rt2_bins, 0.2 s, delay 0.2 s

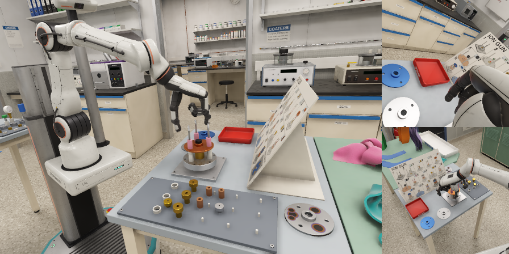R 540 247 120, 1 5 -100, 49 87 5, 61, tips 22 9 177, 22 121 178, 8 62 106, -14 57 94, -31 55 85. Base. Camera 1050 -327 373, -64 70 -33, 75 65 -7

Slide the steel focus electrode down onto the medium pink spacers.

0 117 138 109 127 128 126 188 128 133 120 130 121 116 128 128 128 128 128 128 128 128 128 128 128 128
